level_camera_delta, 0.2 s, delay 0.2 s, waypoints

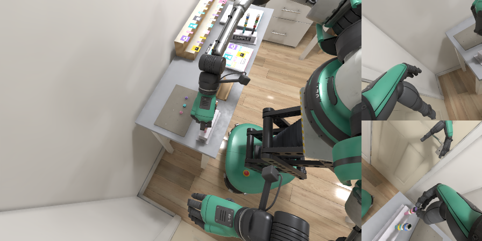R 43 575 236, 0 100 0, -26 0 -97, 3, tips 15 38 124, 24 54 125, 6 57 125, -10 41 58, -21 40 53. L 43 521 -37, 0 100 0, 98 0 -22, 96, tips 15 12 123, 21 -106 124, 4 -106 125, -13 -107 122, -28 -104 102. Base. Camera 1537, -9 92 39, 100 10 0

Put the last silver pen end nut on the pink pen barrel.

R502500499499569500497t501509497i498496498m500495498r499502498l500501498 L500501499 B500500500
